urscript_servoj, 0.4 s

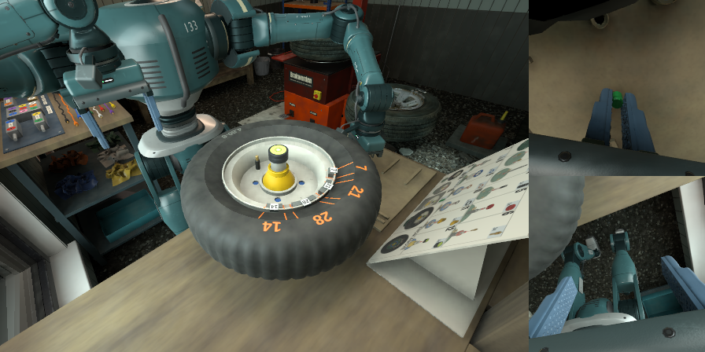R joints 106 49 -77 134 -64 100 -91, 282 -158 290, 0 0 -100, -1 -100 0, 90. L joints 93 61 -112 96 -91 70 98, 459 347 62, 0 0 -100, -89 46 0, 12. Torso joints 436. Base. Camera 780 -166 526, -64 39 -66, 56 83 -6
servoj([1.8560, 0.8583, -1.3402, 2.3415, -1.1158, 1.7499, -1.5845]) # right
rq_move(45) # right
servoj([1.6240, 1.0643, -1.9635, 1.6763, -1.5833, 1.2268, 1.7021]) # left
rq_move(228) # left
set_torso([0.436])
set_base([0.000, 0.000, 0.0000])

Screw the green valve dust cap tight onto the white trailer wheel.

servoj([1.8547, 0.8582, -1.3412, 2.3427, -1.1184, 1.7487, -1.5842]) # right
servoj([1.7653, 1.1048, -1.8867, 1.7230, -1.4991, 1.4198, 1.6998]) # left
rq_move(235) # left
set_torso([0.437])
